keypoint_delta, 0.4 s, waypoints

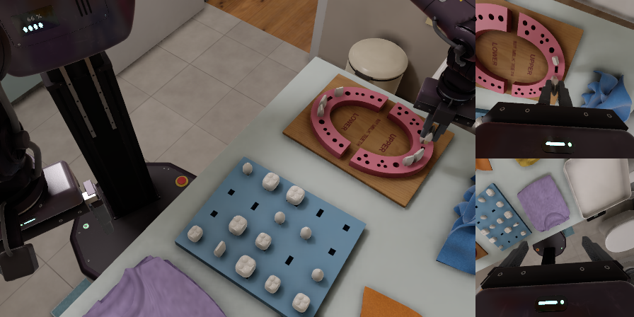R -224 499 218, 1 100 0, -87 0 -49, 110. L 394 725 564, 0 100 0, 89 0 -46, 13. Base. Camera 831, -1 82 57, 100 1 0

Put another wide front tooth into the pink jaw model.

R498500500501499500501500500 L510500508489500507511500495 B500500500
